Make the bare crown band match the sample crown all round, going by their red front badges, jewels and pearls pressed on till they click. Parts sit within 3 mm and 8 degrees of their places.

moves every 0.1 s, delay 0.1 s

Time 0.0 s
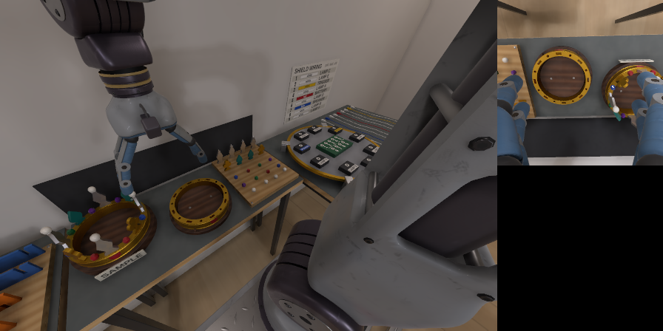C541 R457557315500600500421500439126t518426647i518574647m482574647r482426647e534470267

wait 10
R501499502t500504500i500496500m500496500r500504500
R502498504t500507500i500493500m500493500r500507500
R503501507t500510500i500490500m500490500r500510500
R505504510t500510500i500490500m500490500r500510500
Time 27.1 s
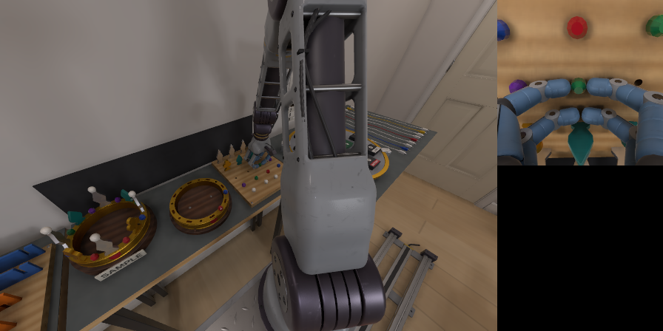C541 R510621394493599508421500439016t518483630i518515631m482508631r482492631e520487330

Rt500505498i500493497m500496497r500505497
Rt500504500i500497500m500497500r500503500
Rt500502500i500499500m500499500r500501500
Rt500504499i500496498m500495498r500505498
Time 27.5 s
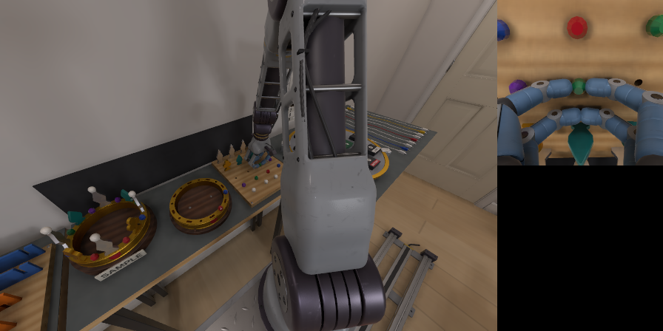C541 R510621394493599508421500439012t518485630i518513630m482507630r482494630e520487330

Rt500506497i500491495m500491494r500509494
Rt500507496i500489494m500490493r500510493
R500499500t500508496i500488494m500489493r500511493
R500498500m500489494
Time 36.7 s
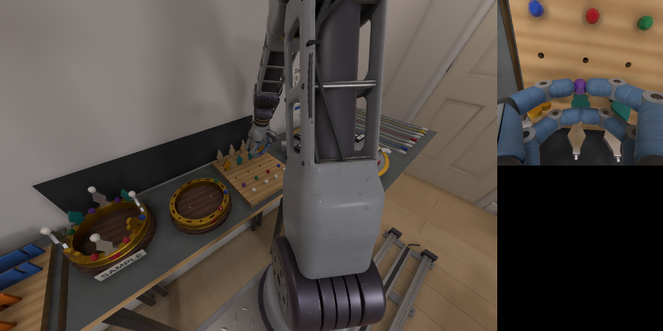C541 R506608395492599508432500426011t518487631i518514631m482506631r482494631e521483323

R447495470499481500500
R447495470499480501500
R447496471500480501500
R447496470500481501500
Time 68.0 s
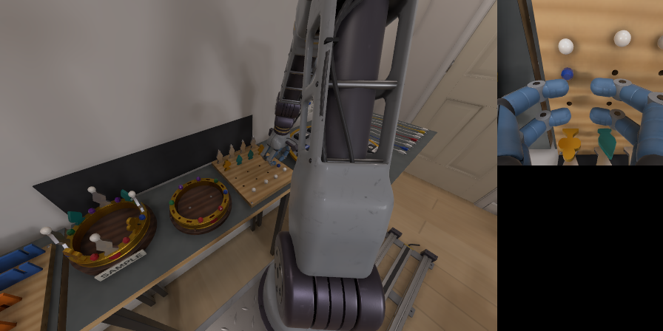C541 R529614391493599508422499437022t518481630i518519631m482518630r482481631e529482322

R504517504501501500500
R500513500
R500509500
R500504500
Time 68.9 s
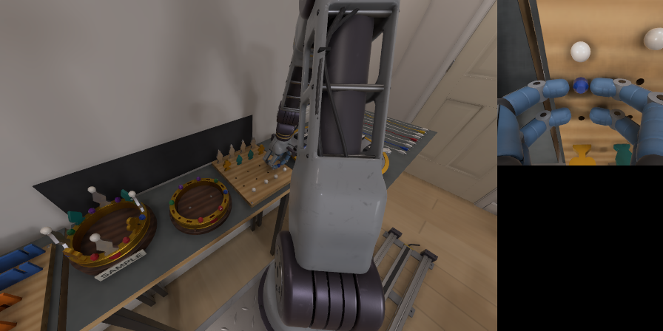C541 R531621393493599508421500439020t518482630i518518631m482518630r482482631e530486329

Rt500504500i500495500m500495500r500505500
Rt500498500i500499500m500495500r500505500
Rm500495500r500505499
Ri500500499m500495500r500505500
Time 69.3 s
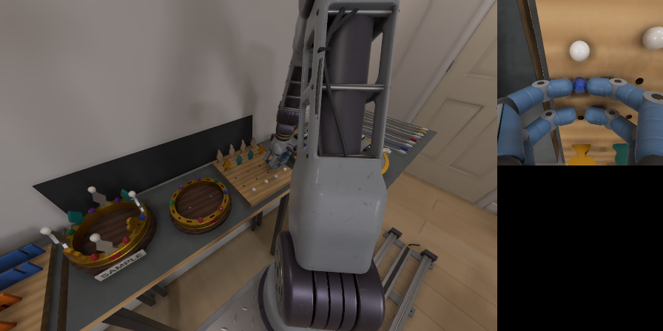C541 R530621393493599508421500439014t518485630i518515631m482512630r482488631e530486329

Rm500495500r500505500
Rm500495500r500505500
Rt500502500i500498499m500499499r500501499
Rt500505499i500493498m500496497r500505497
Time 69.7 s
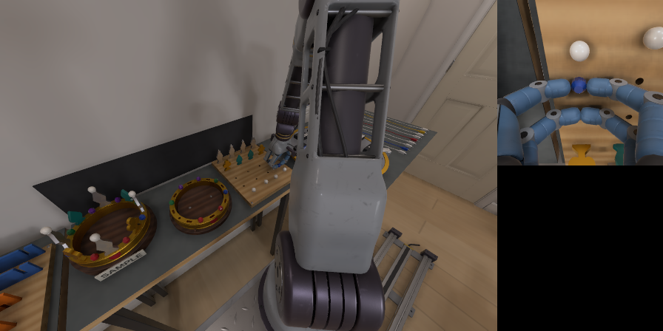C541 R530621393493599508421500439016t518483630i518515630m482507631r482493631e530486329

Rt500508497i500489495m500492494r500508494
Rt500508496i500489495m500491494r500510494
R500498500t500508496i500489495m500491495
R500496500
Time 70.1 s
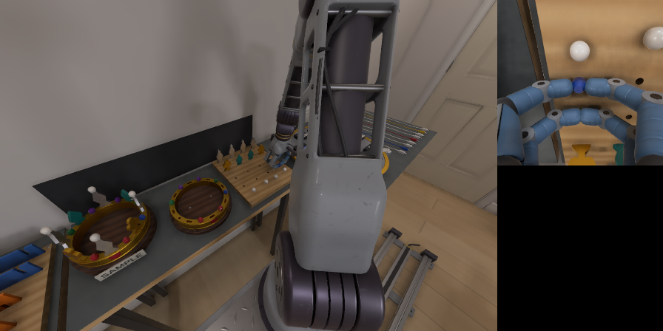C541 R530621393493599508421500439011t518486630i518513630m482506629r482494629e530486329

R500493500
R499489499i500489494m500491495
R490481492
R479476484
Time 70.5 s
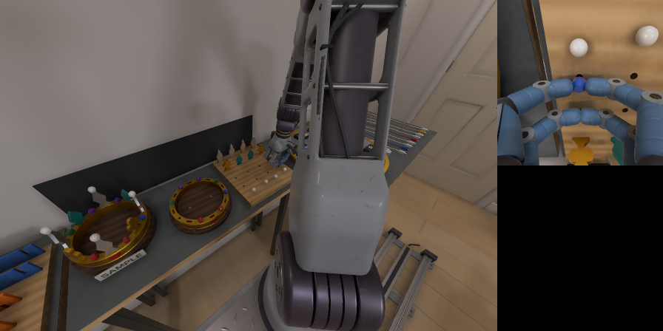C541 R530617393493599508421500439011t518486630i518513631m482506629r482494629e530485327

R465479474500499500500
R454486465499498500500
R449491460499497500500
R448494459500497500500
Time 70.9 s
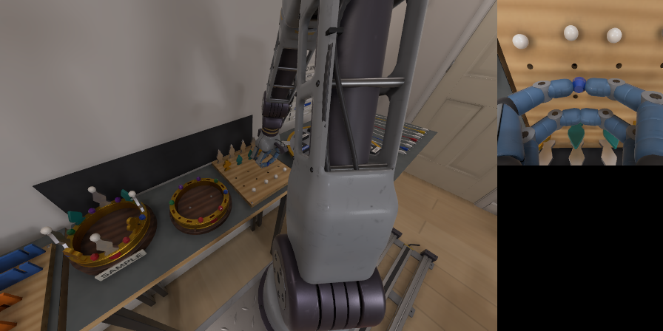C541 R513609380493599508422500437011t518486630i518513631m482505629r482494629e524478314

R448495459500498500500
R447495459500498501500
R447495460499497501500
R448495460
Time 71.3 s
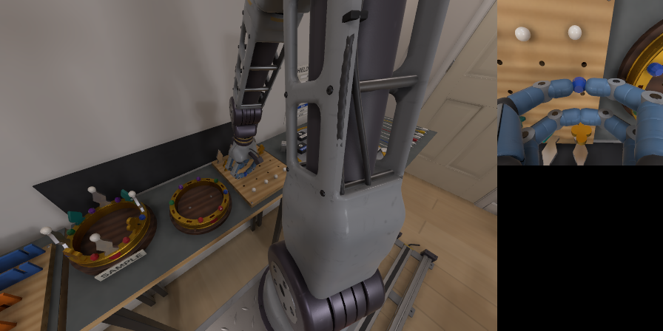C541 R491607362493599509424501434011t518486630i518513631m482505629r482494629e517474301

R448496460499498501500
R447496459500497501500
R446496459
R447496459499498501500
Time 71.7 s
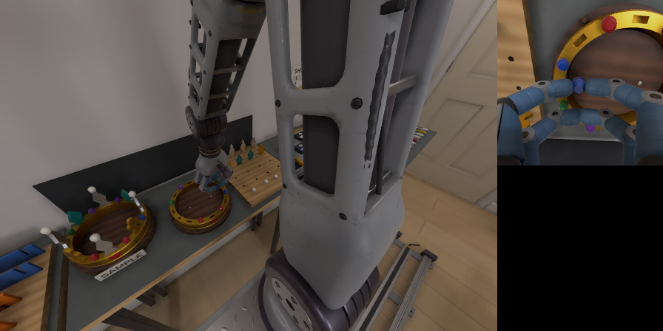C541 R468605345493599508427501432011t518486630i518513631m482505629r482494629e511472292

R448499460499497501500
R450504462
R462512470499498501500
R475517481
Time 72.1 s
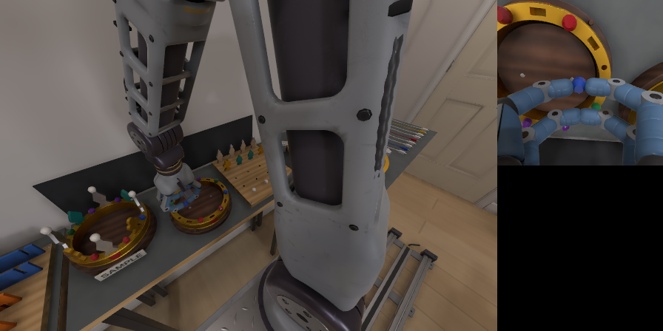C541 R447606328493599508429501430011t518486630i518513631m482505629r482494629e504473288

R488512492
R496505498
hold
hold
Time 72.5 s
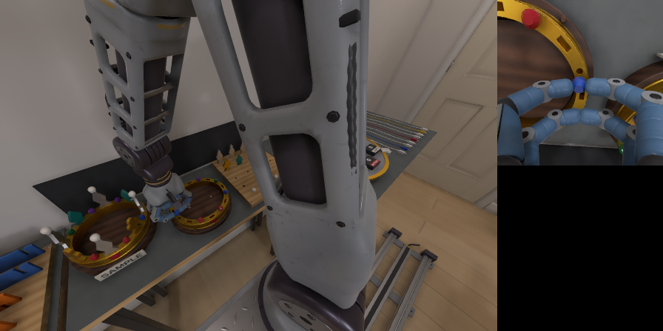C541 R443610325492599507429500429011t518486630i518513631m482505629r482494629e497475289

R502501498
R503503497
R502505498
R500506500
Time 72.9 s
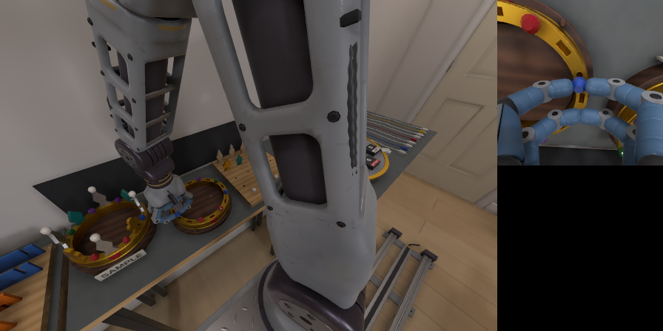C541 R443611324492599507429500429011t518486630i518513631m482505629r482494629e498475289

R500506500
R500505500
R500503500
Rt500506497i500488493
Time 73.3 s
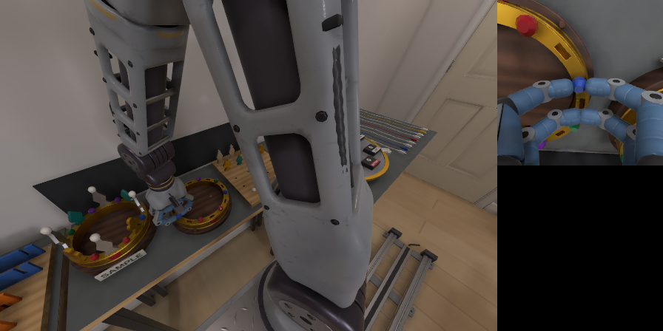C541 R443613324492599507429500429011t518486630i518513631m482505629r482494629e496476290

hold
hold
R500503500
R500505500
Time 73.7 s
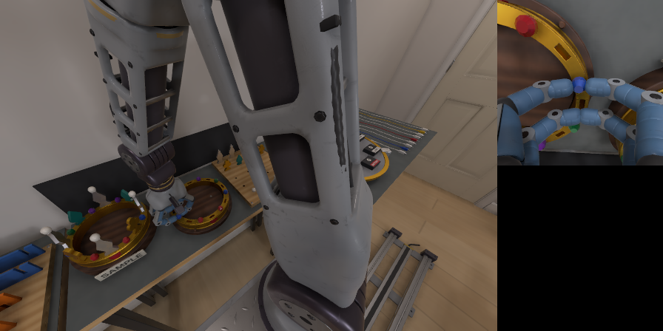C541 R443613324492599507429500429011t518486630i518513631m482505629r482494629e496476290

R500506500
R500505500
R500505500
hold
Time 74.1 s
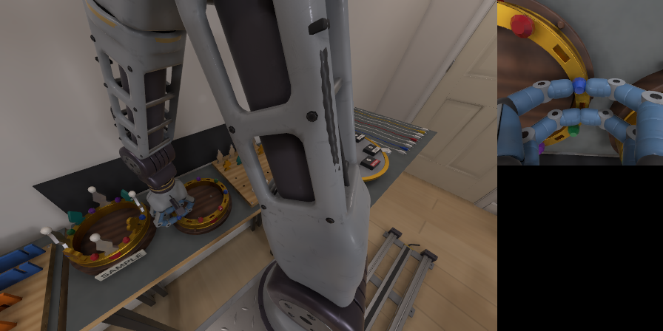C541 R443615324492599507429500429011t518486629i518513629m482505629r482494629e494476291

hold
R500502500t500504499i500491496m500493496r500507496
R500501500t500501500i500497499m500498499r500502499
R500500500t500499500i500500501m500501500r500499500
R500500500i500501500
R500498500t500499500
R500495500i500501500m500501500r500499500
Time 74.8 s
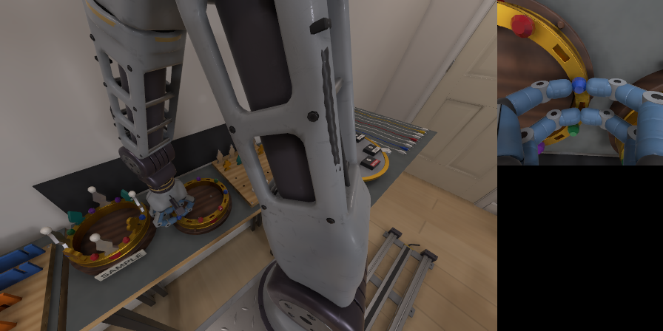C541 R443615324492599507429500429013t518485629i518514630m482507630r482493630e494476291

R500490500t500497500i500503500m500503500r500497500
R501485501t500495500i500505500m500508500r500493500
R503478504t500496500m500510500r500490500
R506473508t500499501i500502500m500509501
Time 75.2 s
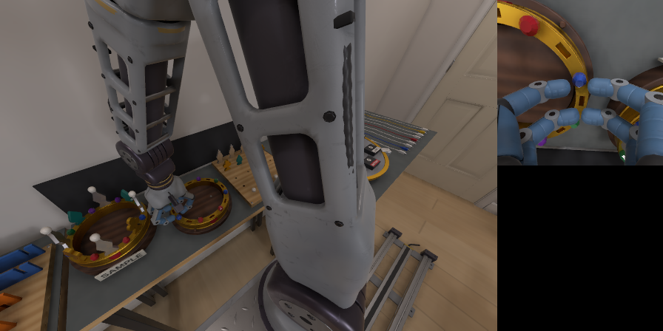C541 R444611324492599507430500429019t518482629i518517630m482510629r482490630e498475289

R511476515t500501501
R515484519
R511492513
R504497505
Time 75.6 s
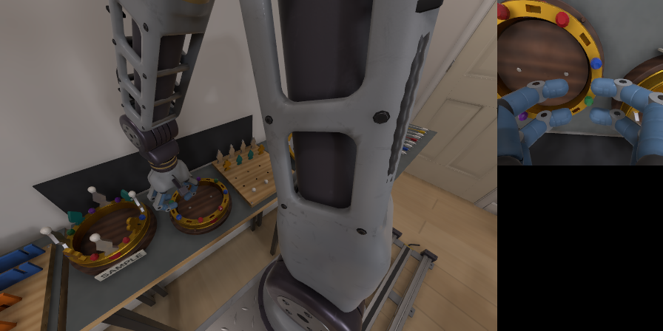C541 R448601330492599507430499429022t518481630i518519630m482518630r482482630e506472286

hold
hold
Ri500500501r500499501
Rt500494506i500506506m500507506r500493506
Rt500479515i500523516m500523516r500476516
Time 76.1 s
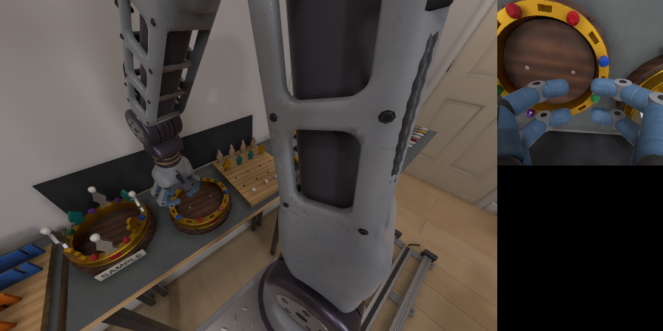C541 R449600331492599507429500429022t518481631i518519630m482518630r482482630e507472286

Rt500459517i500542517m500543517r500457517
Rt500454510i500548510m500547510r500452510
Rt500467502i500534501m500534501
Rt500482498m500517498r500483498
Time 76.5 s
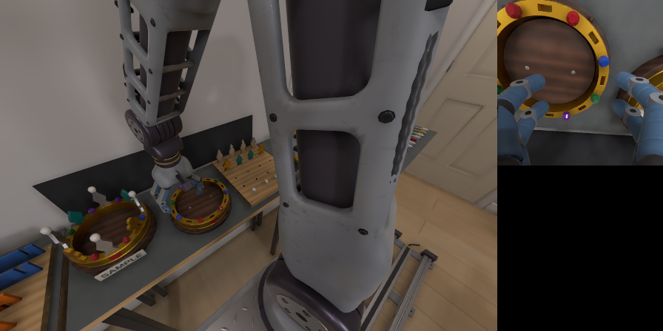C541 R449600331492599507430500429098t518444649i518557649m482557649r482443649e507472286

hold
Ri500502499
Rt500504500i500499500m500499500r500501500
R502497502t500508500i500495500m500495500r500505500
R504495505t500511500i500492500m500491500r500508500
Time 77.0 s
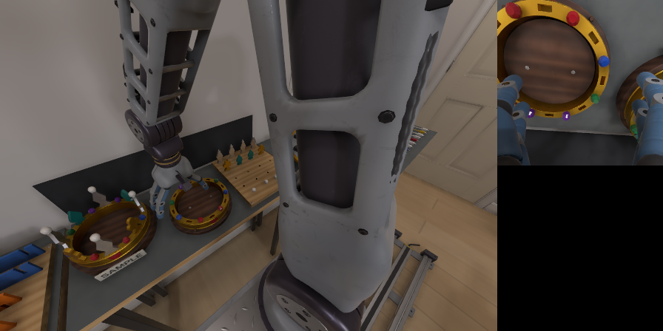C541 R449600331492599507430500429126t518427647i518573647m482574647r482426647e507472286

R507494509500502500500t500510499i500490499m500490499r500510499
R511495513500505500500t500508499i500490499m500490499r500510499
R515496518500509499500t500506500i500489500m500490500r500510500
R517497522499512499500t500505500i500489500m500489500r500510500
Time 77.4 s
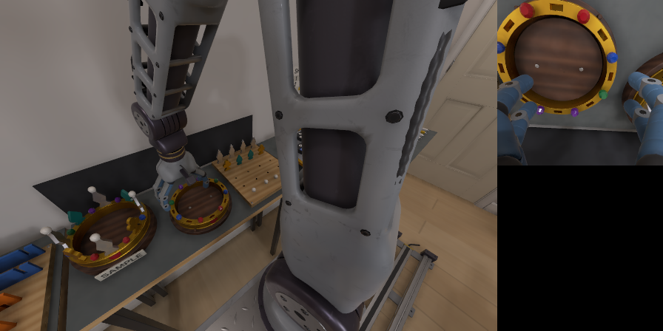C541 R452598335492599507427499432106t518440647i518562646m482562647r482438647e509472286

R518497523499514499500t500505500i500489500m500489500r500511500
R520497524500514499500t500506500i500488500m500488500r500511500
R520498525500514499500t500507500i500488500m500489500r500511500
R520499524499515499500t500507500i500488500m500488500r500511500
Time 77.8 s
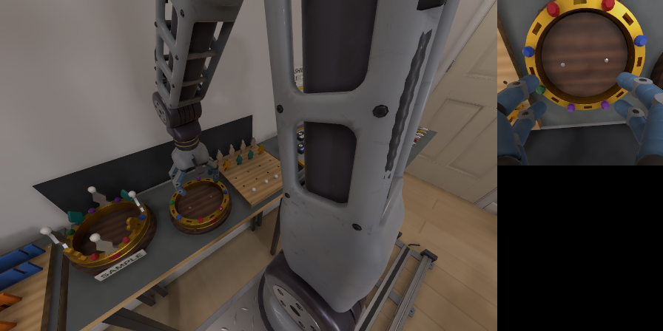C541 R460597344495600507415500447086t518446647i518549646m482549647r482450647e511472288

R520500524499515499500t500508500i500488500m500488500r500512500
R520499524500515500500t500508500i500488500m500488500r500512500
R519499524500515500500t500509500i500488500m500488500r500512500
R520499524499514499500t500509500i500488500m500488500r500512500
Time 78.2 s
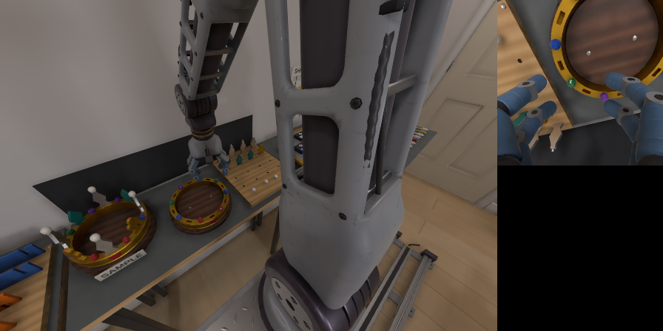C541 R469596355497600507406499467063t518456647i518535646m482535647r482463647e511473293

R520499525499514499500t500509500i500488500m500488500r500512500
R520499525500515499500t500510500i500488500m500488500r500512500
R519499524500515500500t500511500i500494500m500490500r500512500
R520499524499514500500t500511500i500495500m500495500r500506500
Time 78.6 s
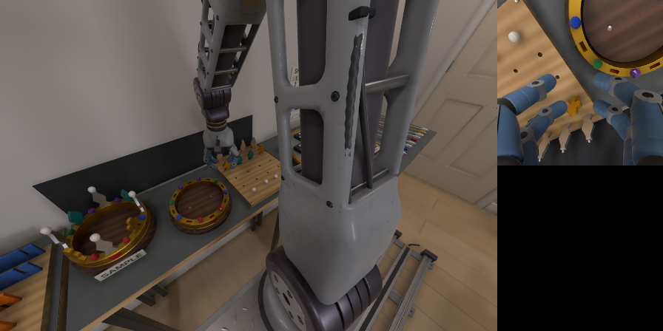C541 R477596366499600506401500489038t518467647i518521647m482522647r482477647e512474298

R520499525499514500500t500511500i500496500m500496500r500505500
R520500524499515499500t500511500
R520499524499515499500t500502499i500495498m500494498r500506498
R519499525500514500500t500501500i500499500m500499500r500501500
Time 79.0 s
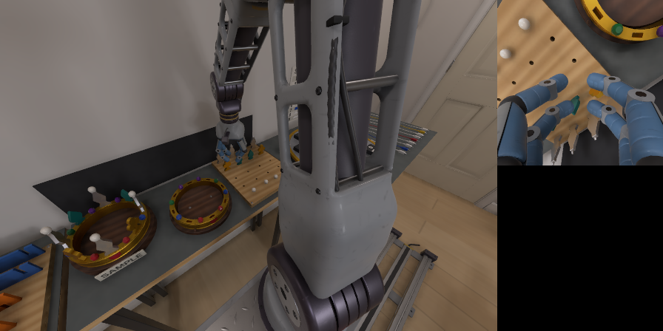C541 R486595376500600504401500511019t518481647i518515647m482515647r482485647e513475305

R520499524500514500500t500502500
R520499524499515500500t500504499i500497499m500497499r500503499
R520499524499515500500t500508497i500490496m500490496r500510496
R520500524500515500500t500502500i500501500m500501500r500499500
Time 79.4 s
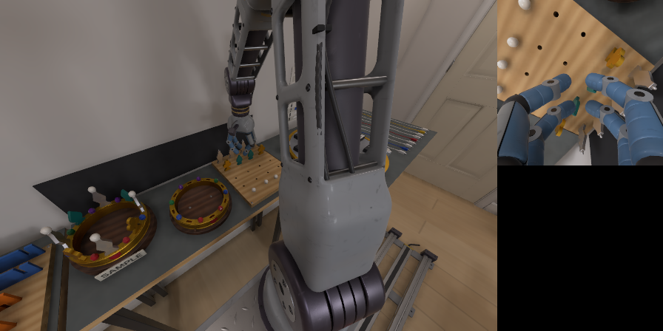C541 R495595387501600503405500532014t518484646i518514646m482513646r482487647e515478311

R520499524500514500500
R520499524499514500500
R520500525499515500500t500499501
R520501525500515500500
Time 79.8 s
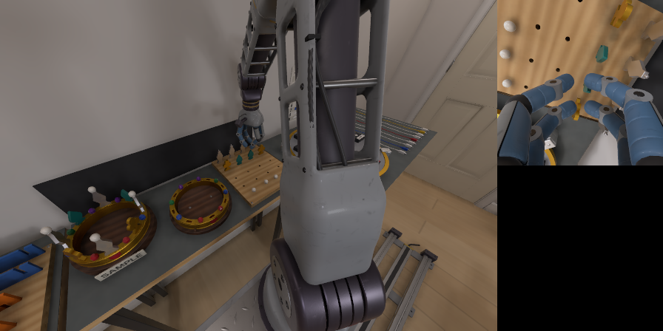C541 R503594397501600501415500552012t518486646i518514646m482513646r482487646e517481319

R520502524500514500500
R520503523500514501500
R519506523499514501500
R517508521499513500500
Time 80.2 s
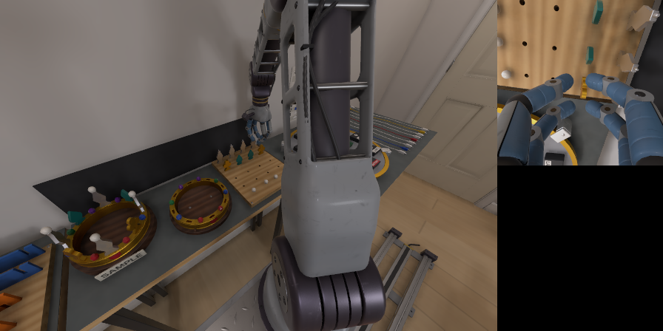C541 R512595407500600500428500570013t518485647i518514646m482514646r482486647e520485327

R513512517500509500500
R510514512501504500500
R506514507
R502510503
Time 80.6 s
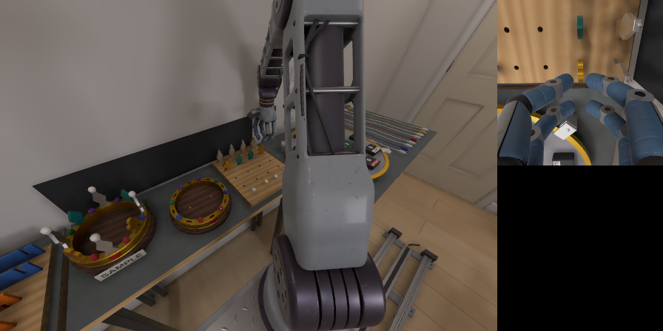C541 R518600415500600500438500579013t518485647i518514646m482514646r482486647e523490335

R500506501
R500502500
hold
hold
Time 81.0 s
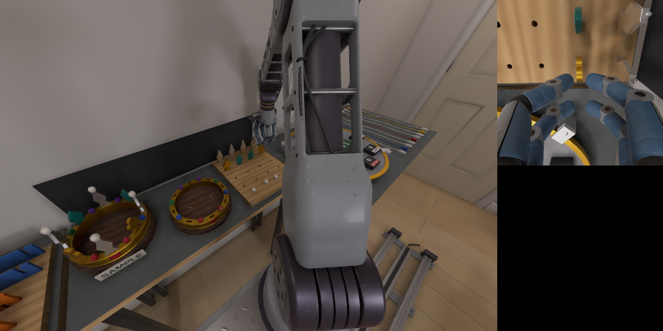C541 R519603416500600500438500579013t518485647i518514646m482514646r482486647e523491336

R501510499
R501520499
R501522500
R500517500
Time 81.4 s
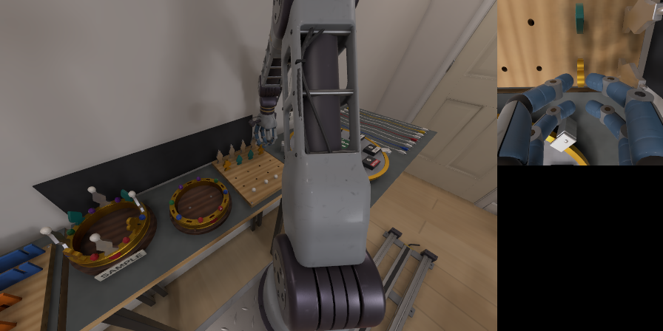C541 R519608416500600500438500579013t518485647i518514646m482514646r482486647e523493338

R500510500
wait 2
Rt500502500i500499500m500499500r500502500
Rt500505500i500496500m500496500r500505500
Rt500505500
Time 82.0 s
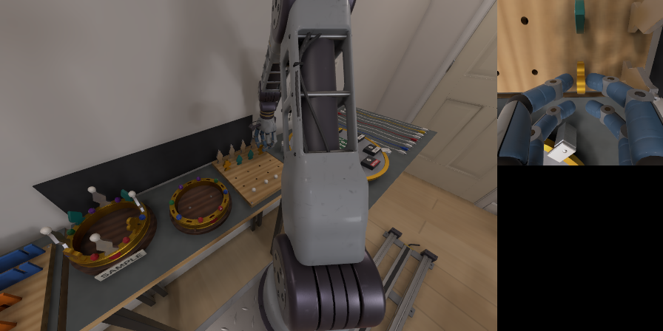C541 R519612416500600500438500579013t518486647i518514646m482514646r482486647e523494340

Rt500505500i500496500m500496500r500505500
Rt500505500i500496500m500496500r500505500
Rt500500499i500501500m500496500r500505500
Rm500496500r500504500
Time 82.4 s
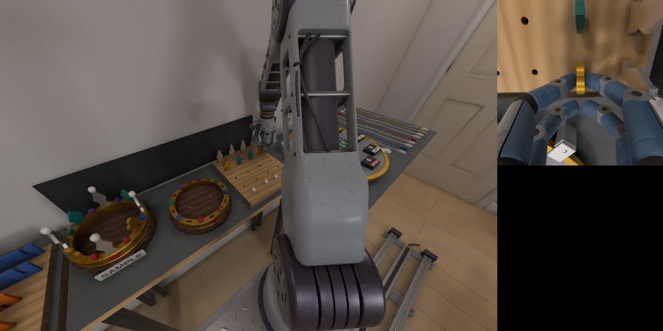C541 R519612416500600500438500579006t518491647i518512647m482510646r482492647e523494340

R500500500t500502499i500498499m500498500r500501499
Rt500508498i500490497m500493497r500507496
Rt500513495i500483493m500486493r500515492
Rt500515493i500478490m500481490r500519490
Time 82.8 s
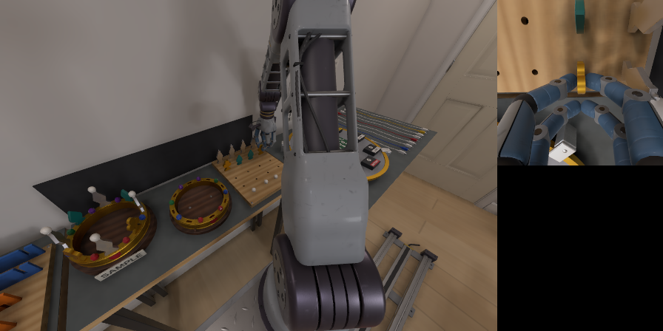C541 R519612416500600500438500579005t518491647i518512647m482507647r482494646e523494340

R500498500
R500496500m500483491
R500490500
R499485498
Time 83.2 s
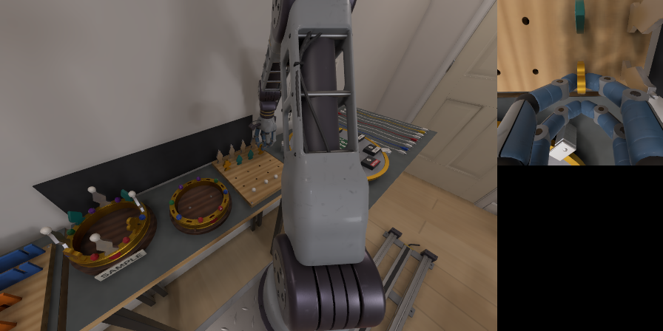C541 R519611416500600500438500579003t518492646i518511647m482506646r482496646e523494339

R493483486500497500500
R485484472500493500500
R478485457500488500500
R473488447500484500500
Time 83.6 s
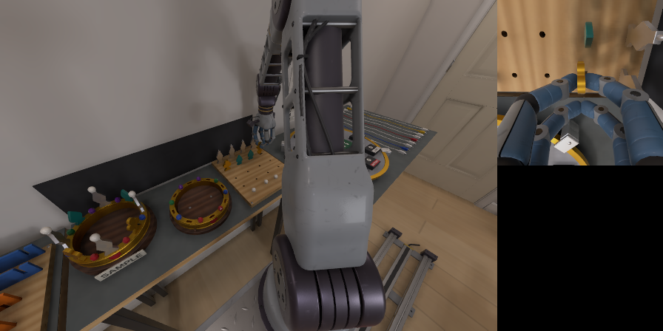C541 R516604409500600500435500576003t518492646i518511647m482506646r482496646e522489332

R471489443499482500500
R471490443499482500500
R471491442499482500500
R471491442499482500500
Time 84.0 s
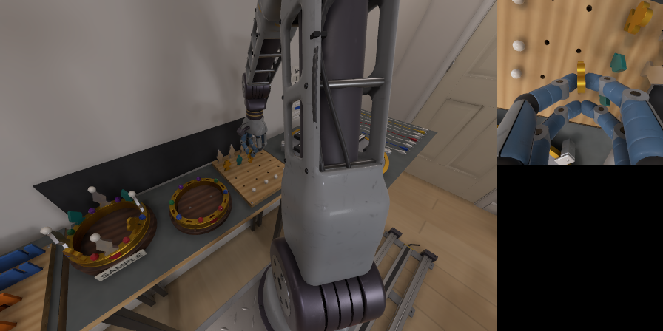C541 R504599386500600500418500557003t518492646i518511647m482506646r482496646e518478314

R471491442499482500500
R471492442500481501500
R471495443499481501500
R472499446499483500500
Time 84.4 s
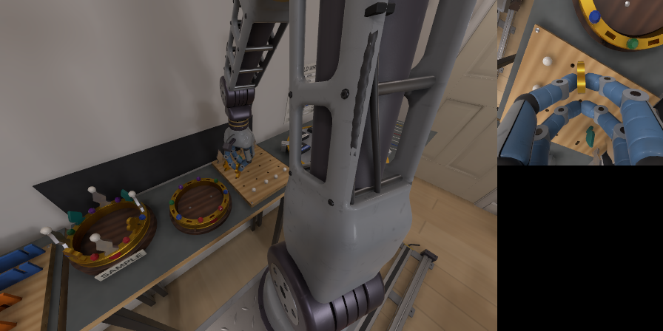C541 R491596360500600501405500532003t518492646i518511647m482506646r482496646e518472294

R478508458499488500500
R486515473499493501500
R493512488
hold
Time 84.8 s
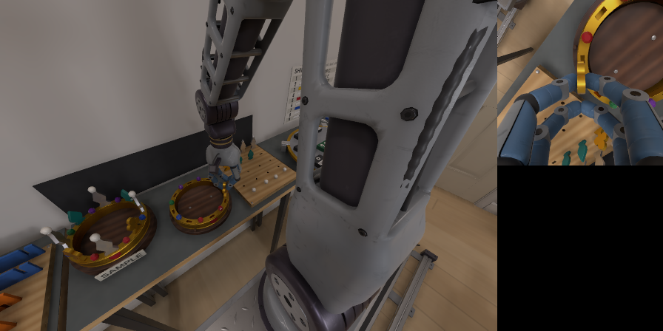C541 R482599342500600501401500514003t518492646i518511647m482506646r482496646e518471285

R500500500
hold
hold
R500501500
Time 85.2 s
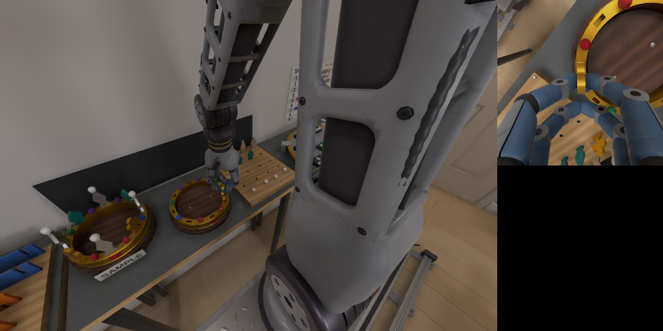C541 R482600341500600500401500513003t518492646i518511647m482506646r482496646e517471286

R499502500
R499504500
R500505500
R500506500
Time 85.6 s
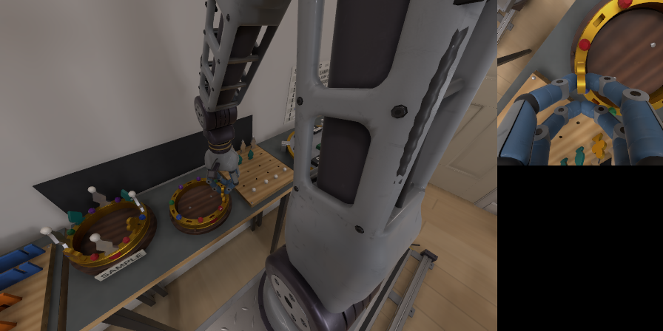C541 R481601341500600500401500513003t518492646i518511647m482506646r482496646e517471286

R500506500
R500506500
R500505500
R500505500
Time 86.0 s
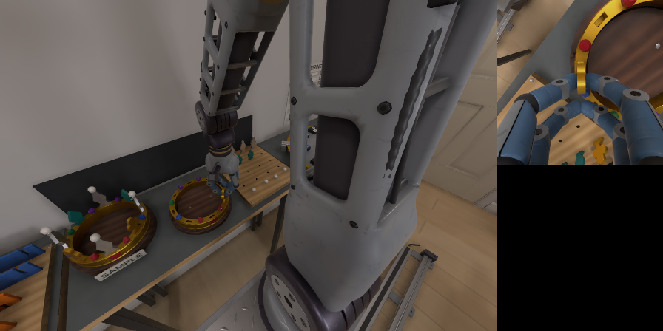C541 R481604341500600500401500513003t518492646i518511647m482506646r482496646e516471288

R500504500
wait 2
Rt500513494i500482492m500484492r500516492
R500499500t500506498i500492497m500493497r500507497
Rt500499500i500499500m500500501r500500501
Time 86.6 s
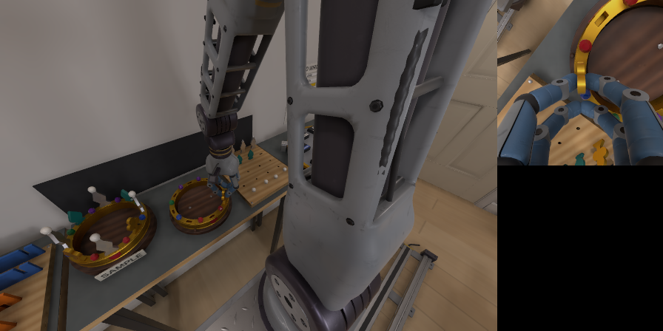C541 R481605341500600500401500513003t518492646i518511647m482506646r482496646e515471289

R500499500i500501500m500501500r500499500
R500498500
R500495500t500500499i500501499m500501499r500499499
R500487500t500498499i500501499m500501499r500499499
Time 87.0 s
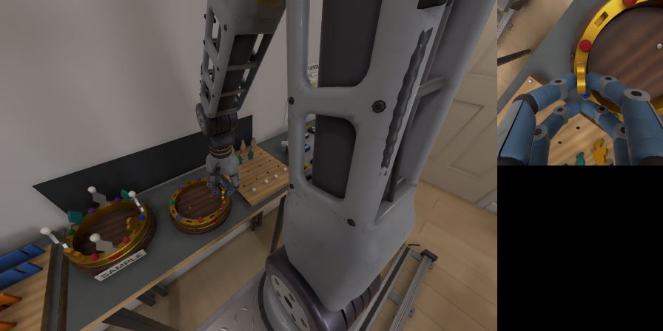C541 R481604341500600500401500513007t518491647i518513647m482508646r482494646e515471289

R501479503t500495500i500505500m500505500r500494500
R506481516500504500500t500495500m500505500r500493500
R512489531500509500500i500503500m500505501r500494501
R517497545500515500500t500499500i500499500r500496501
